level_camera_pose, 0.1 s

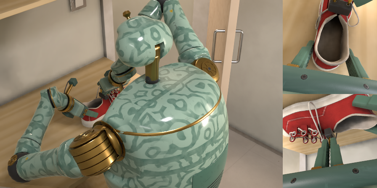R -149 915 1331, -37 79 49, -80 0 -60, 5. L -221 982 1296, 52 67 53, 71 0 -71, 63. Base. Camera 1041, -1 57 82, 100 1 0
R463729583463579549420500440005 L445746574552567553571500429063 B500500500

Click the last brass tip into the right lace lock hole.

R463731583463579549420500440000 L445746574552567553571501429054
